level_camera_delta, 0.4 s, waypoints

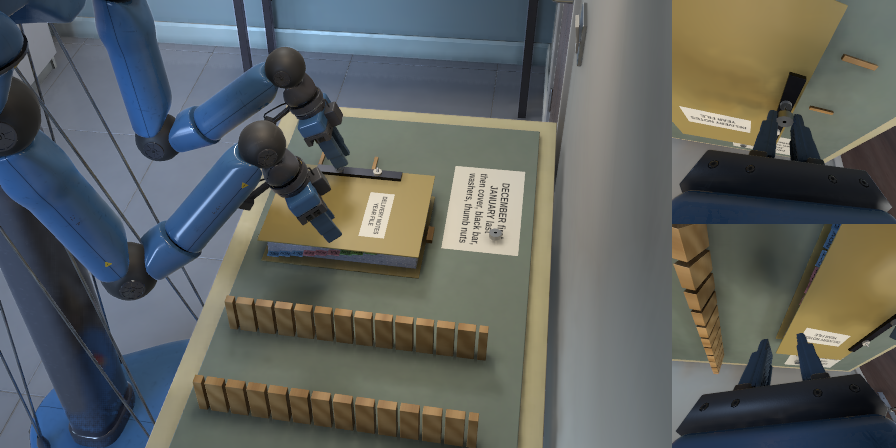R -74 1056 1140, 41 91 12, -28 0 96, 36. L -55 1103 1389, 40 91 -5, 12 0 99, 22. Base. Camera 1214, -4 68 73, 100 6 0

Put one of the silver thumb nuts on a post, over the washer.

R500501500 L500508500500499500479 B500500500
